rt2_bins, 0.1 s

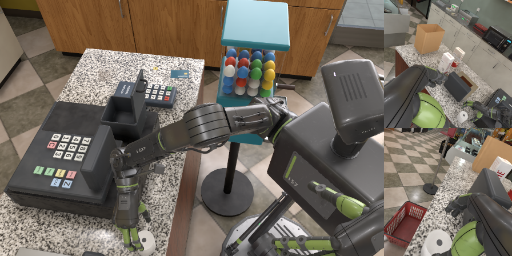R 511 -209 110, -7 35 -94, 73 66 19, 77, tips 15 1 124, 24 93 125, 6 92 125, -10 40 66, -21 39 59. L 338 80 534, 19 -80 -57, -95 -29 9, 96, tips 15 12 123, 21 -106 124, 4 -106 125, -13 -107 122, -28 -104 102. Camera 595 151 1019, -36 -51 -78, -81 59 0

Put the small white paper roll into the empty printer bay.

0 129 128 118 129 129 128 52 128 128 128 128 128 128 128 128 128 128 128 128 128 128 128 128 128 128 128 128 128 0 128 128 128 128 128 128 128 128 128 128 128 128 128 128 128
